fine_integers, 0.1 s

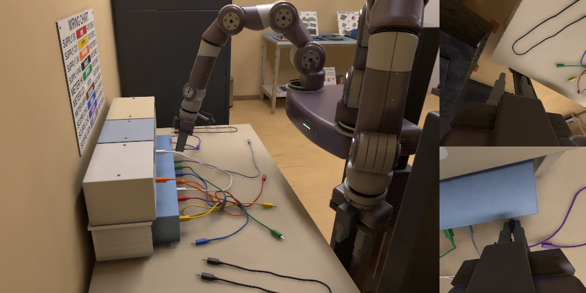R 497 -264 848, 26 0 -97, 0 -100 0, 11. L 201 445 956, -10 -18 -98, 41 -90 12, 32. Base. Camera 551 933 1415, -15 -89 -43, -99 16 1
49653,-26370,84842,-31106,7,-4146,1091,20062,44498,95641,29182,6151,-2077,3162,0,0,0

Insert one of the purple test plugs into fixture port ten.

50561,-26403,84879,-31098,-4,-4214,0,20004,44498,95653,29176,6148,-2054,3162,-2,-1,1
